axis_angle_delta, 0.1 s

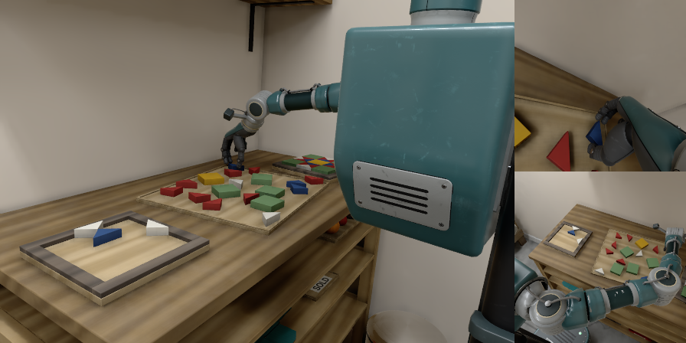R 744 -364 36, 3 -1 -100, 98 -17 3, 44, tips 15 17 124, 24 76 126, 6 77 125, -10 40 66, -21 39 60. Base. Camera -108 494 330, 64 -73 -26, -74 -67 5

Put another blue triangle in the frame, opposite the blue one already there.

position: 0.0 0.0 -0.6; rotation: 0.45 -0.77 -0.45 0.1; gripper: 4.4; thumb: 0.0 -0.1 0.0; index: 0.0 0.0 0.0; middle: 0.0 -0.1 0.0; ring: 0.0 0.0 0.0; little: 0.0 0.0 -0.1
base: 0.0 0.0 0.0
